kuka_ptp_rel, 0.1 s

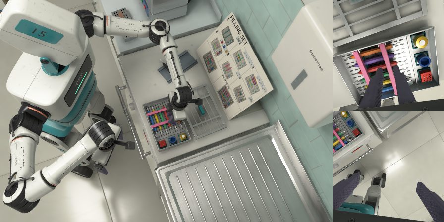R joints 133 47 -99 106 -56 103 -120, 376 -213 345, 0 0 -100, 0 -100 0, 128. L joints 84 23 -90 76 95 -87 86, 500 94 68, -14 -9 -99, 55 -84 0, 24. Torso joints 398. Base. Camera 632 -430 1576, -10 34 -93, 93 36 3

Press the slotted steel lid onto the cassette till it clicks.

R: PTP_REL {A1 0.01, A2 0.00, A3 0.00, A4 0.07, A5 0.00, A6 -0.03, A7 0.06}
L: PTP_REL {A1 0.22, A2 -0.58, A3 0.01, A4 -2.75, A5 -0.80, A6 -1.03, A7 -8.90}
